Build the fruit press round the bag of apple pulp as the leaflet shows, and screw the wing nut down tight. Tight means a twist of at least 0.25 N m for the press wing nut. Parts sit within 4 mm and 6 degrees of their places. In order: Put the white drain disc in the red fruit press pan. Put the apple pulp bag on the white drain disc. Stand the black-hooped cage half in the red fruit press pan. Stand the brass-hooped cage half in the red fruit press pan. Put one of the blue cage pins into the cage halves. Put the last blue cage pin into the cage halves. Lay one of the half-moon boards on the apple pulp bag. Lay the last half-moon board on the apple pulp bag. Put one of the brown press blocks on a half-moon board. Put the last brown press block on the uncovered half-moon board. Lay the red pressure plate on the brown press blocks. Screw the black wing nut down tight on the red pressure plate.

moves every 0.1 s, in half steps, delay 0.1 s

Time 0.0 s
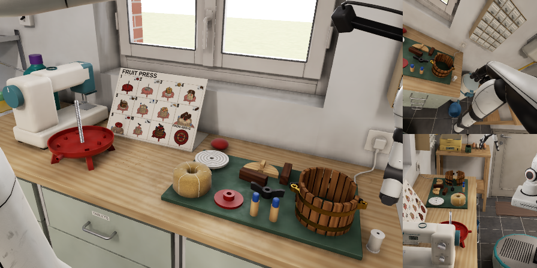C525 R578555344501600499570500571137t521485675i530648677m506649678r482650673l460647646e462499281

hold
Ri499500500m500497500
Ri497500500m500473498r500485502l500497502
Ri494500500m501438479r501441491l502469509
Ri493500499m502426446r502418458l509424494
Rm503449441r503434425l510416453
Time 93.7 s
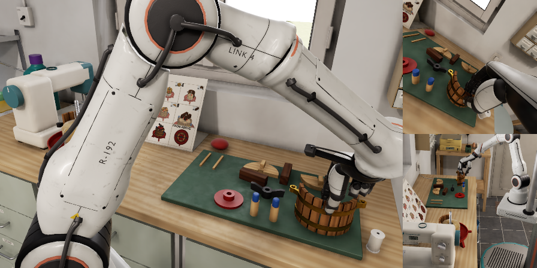C525 R585614402495599511538491592006t521551676i534576678m509580677r486557587l470557579e491506343

R489414503r500501496l500501497
R479402508
R460404515r500501496l500501497
R438416523499498502500
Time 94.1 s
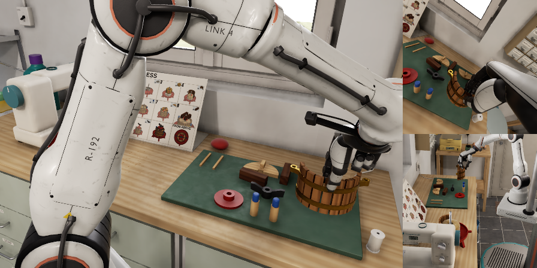C525 R580595404496599511538491592006t521551676i534576678m509580677r486558583l469559575e480502341

R419438532r499501497l500501497
R408458537500496500500
R402474540r499502498
R401484542501496503500
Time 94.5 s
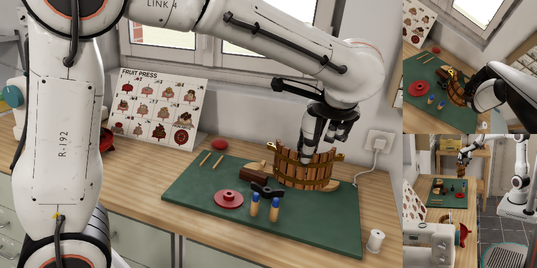C525 R562585412496599511537491593006t521551676i534576678m509580677r485559580l469560572e463498338

R399488540501496503500
R402488540
R400486539502496501500
R402486540
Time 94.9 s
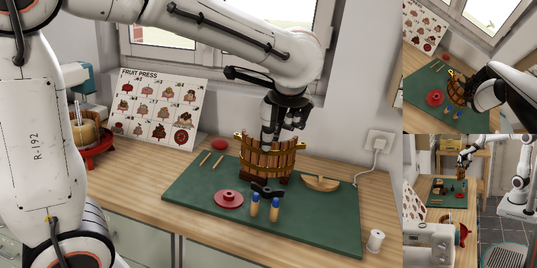C525 R539583421496599511535492593006t521551676i534576678m509580677r485560579l469560572e449497332

R402488540502496501500
R402488540
R399486540501496503500
R402486540
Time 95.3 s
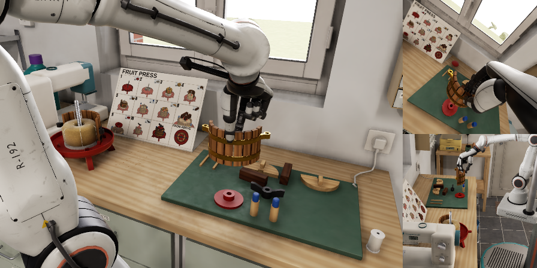C525 R518580430496599510533492594006t521551676i534576678m509579677r485560579l469560572e440499322

R402488540502496501500
R402488540
R403488538
R405486539501496503500
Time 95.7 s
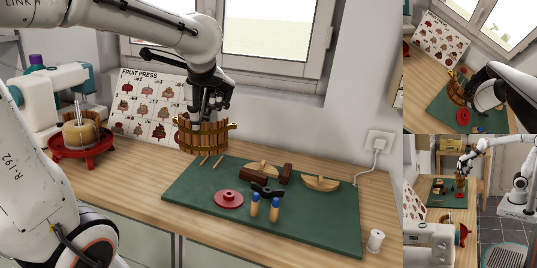C525 R496578439496599510531491595006t521551676i534576678m509579677r485560579l469560572e440501313

R402488540t505532487r500501500
R402488540502496501500
R402488540
R402486540503496502500
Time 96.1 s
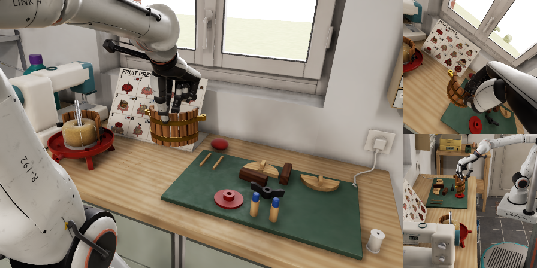C525 R474576448496599510529491595006t521551676i534576678m509580677r486561580l469560572e447501310

R402488540
R402490540501496503500
R401488542
R401488542501496503500
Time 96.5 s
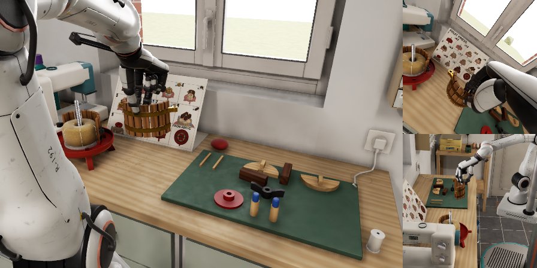C525 R452574458496599510527491596006t521551676i534576678m509580677r486561580l469560572e454499316

R405488539
R405490539
R403492538503496502500
R401494537
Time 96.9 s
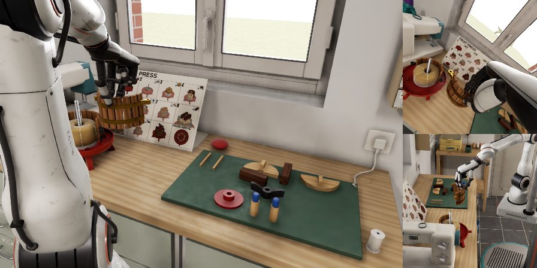C525 R431572467496599511525491596006t521551676i534576678m509580677r486561580l469560572e455497328

R402500535502496501500
R403508534
R403520531501498503500
R405528528
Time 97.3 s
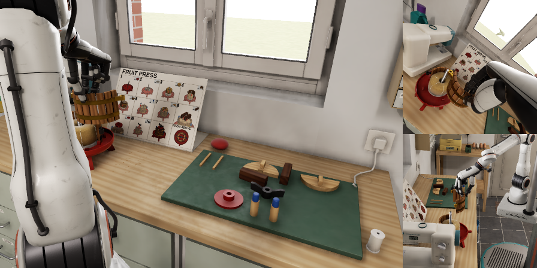C525 R409574475496599510524491597006t521551676i534576678m509580677r486561580l469560572e450498342

R409534525t506532487
R418536522
R436532516
R454524509
